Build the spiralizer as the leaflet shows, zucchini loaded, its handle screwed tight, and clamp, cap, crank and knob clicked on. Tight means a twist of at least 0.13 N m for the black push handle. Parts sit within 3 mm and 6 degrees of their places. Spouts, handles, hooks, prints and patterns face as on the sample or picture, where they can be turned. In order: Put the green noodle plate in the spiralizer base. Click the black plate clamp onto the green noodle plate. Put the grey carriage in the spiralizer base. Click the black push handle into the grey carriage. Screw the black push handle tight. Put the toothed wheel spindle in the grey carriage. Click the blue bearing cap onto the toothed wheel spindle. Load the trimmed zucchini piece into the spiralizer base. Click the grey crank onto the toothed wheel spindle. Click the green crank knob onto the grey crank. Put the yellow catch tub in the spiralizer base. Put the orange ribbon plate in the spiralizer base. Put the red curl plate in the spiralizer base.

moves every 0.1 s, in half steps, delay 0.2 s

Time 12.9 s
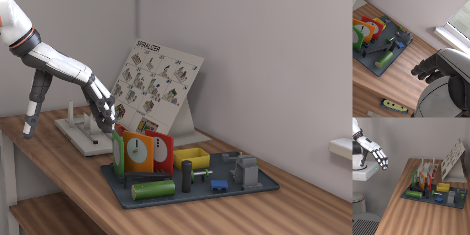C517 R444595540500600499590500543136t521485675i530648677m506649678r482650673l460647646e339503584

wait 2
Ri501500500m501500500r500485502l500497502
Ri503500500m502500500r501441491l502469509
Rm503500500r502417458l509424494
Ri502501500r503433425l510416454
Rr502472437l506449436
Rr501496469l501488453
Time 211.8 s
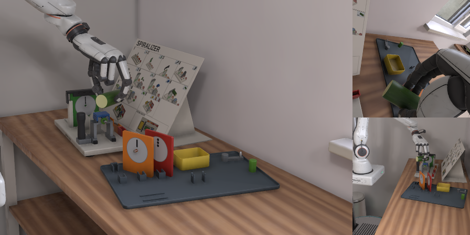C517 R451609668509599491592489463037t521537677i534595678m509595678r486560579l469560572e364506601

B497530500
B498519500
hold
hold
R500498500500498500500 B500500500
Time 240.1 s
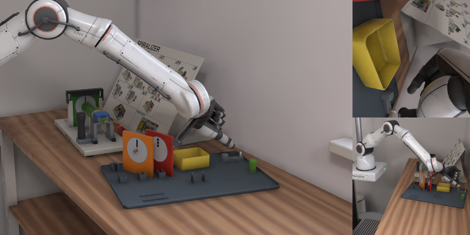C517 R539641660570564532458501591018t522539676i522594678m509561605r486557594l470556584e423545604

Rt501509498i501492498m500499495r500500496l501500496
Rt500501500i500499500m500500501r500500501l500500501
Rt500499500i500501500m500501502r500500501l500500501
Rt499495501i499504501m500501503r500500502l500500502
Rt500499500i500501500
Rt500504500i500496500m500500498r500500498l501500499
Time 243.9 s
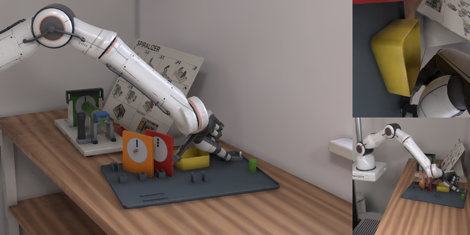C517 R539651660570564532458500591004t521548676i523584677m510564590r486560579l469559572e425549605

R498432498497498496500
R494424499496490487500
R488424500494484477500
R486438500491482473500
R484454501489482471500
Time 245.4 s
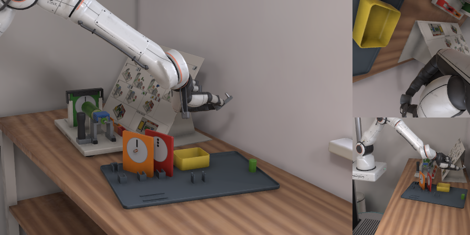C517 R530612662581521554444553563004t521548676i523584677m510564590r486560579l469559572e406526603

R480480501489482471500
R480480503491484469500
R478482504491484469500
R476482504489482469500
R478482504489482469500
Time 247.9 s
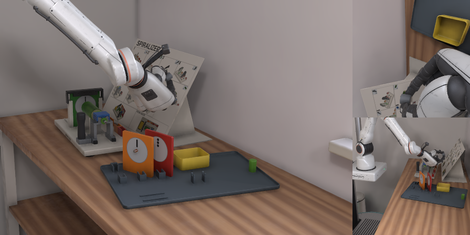C517 R493597671510492599548588502004t522549675i524584678m510564589r485561579l469559572e385513602

R466504502487484470500
R466504502487484470500
R468508501487484470500
R468510501487484470500
R468510501487484470500
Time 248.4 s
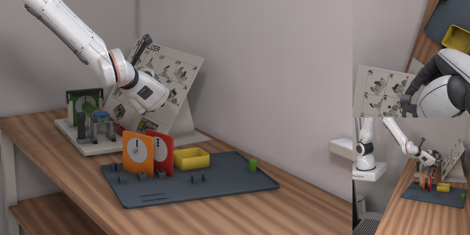C517 R483599672493507600573568500004t522549675i524584678m510564589r485561579l469559572e380511602

R468510501487484470500
R467514499487484470500
R467514499487484470500
R467516499487484472500
R467516499487484472500t504522493i502478492
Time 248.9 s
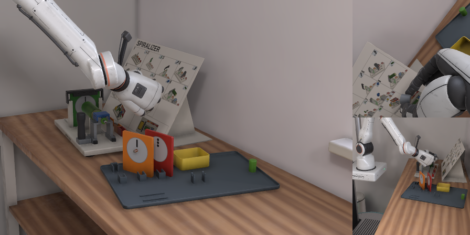C517 R474604672483524595589545505004t522549675i524584678m510564589r485561579l469559572e376510602

R469518499485484470500
R469520499485484470500
R471520499487484472500
R471524499485482472500
R469526499485484470500
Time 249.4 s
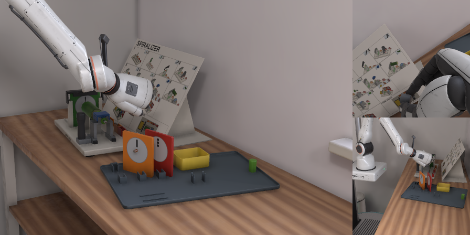C517 R465611672478544587597519515004t524549676i522584678m510564589r485561579l469559572e374509602

R469528499485484470500
R469530499485484470500
R471532499485484472500
R472534501485484472500
R470544503485482472500
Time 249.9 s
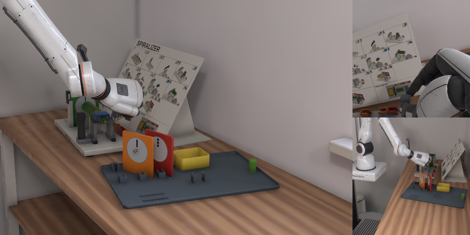C517 R457620671481562576596495529004t524549676i522584678m510564589r485561579l469559572e372508603

R470548505487484474500
R477544508491490483500t502521493
R485534509494496491500
R493518505
R498504500
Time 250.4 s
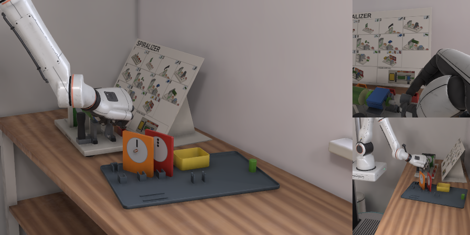C517 R451631672486574566589480542004t524549676i522584678m510564589r485561579l469559572e375509604

hold
hold
Rt501521493
hold
hold
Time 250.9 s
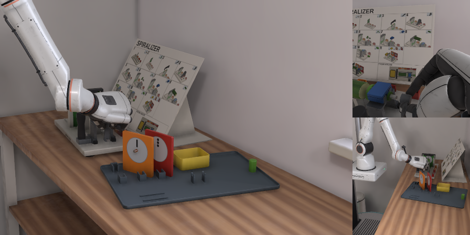C517 R451634673487575565588479542004t524549676i522584678m510564589r485561579l469559572e377510605

hold
R497500505
R493502509500500498500
R493502507
hold
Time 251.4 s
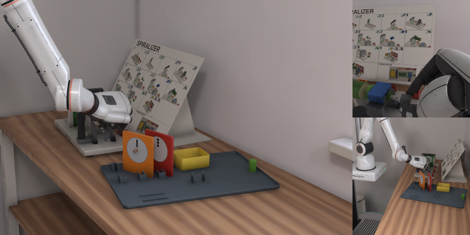C517 R450634674487575565588478542004t523549676i522584678m510564589r485561579l469559572e377510605

hold
hold
R497498505
R495498509
R493498509
R493500507
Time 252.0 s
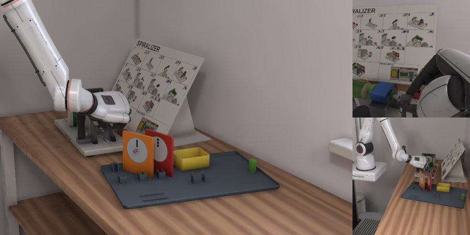C517 R450634675488575565588478542004t523549676i522584678m510564589r485561579l469559572e377510606

R497500505
Rt500521493
hold
hold
hold
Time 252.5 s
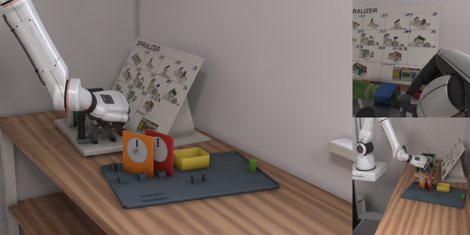C517 R449634677488575565588478542004t522549676i522584678m510564589r485561579l469559572e377510606

R495498507
R492498512
R493500509
R496500503
hold
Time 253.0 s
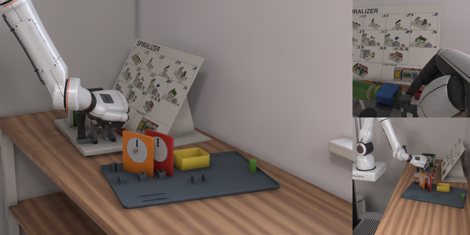C517 R448634678488575565588478542004t521549676i522584678m510564589r485561579l469559572e376510606

hold
Rt502516495i503483494
Rt501505498i501494498
Rt500499500i500501500
Rt500499500i500501500
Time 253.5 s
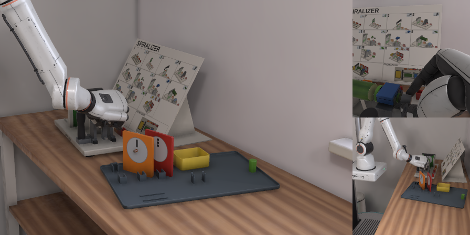C517 R448634679488575565588478542005t521549676i522585678m510564589r485561579l469559572e376510607

Rt500498500i500501500
Rt500498500i500502500
Rt500494500i499505500m500499502r500499502l500499502
Rt500495501i499506500m500500503r501496505
Rt500496501m499498510r500498508l500499506
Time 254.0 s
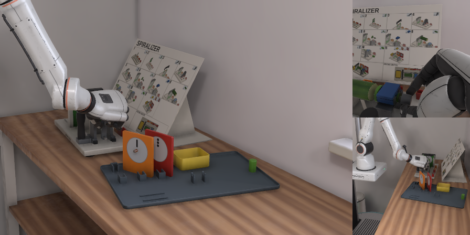C517 R448634679488575565588478542009t521545676i522588678m510564589r485561580l469559572e376510607

Rm499499506r500499506l502496506
R500496498m499499510r500500503l502498507
R501486494t501499500m500500507r500500503l501499506
R502474489m500500507r500500503l500501504
R502468487r500500503l500500503
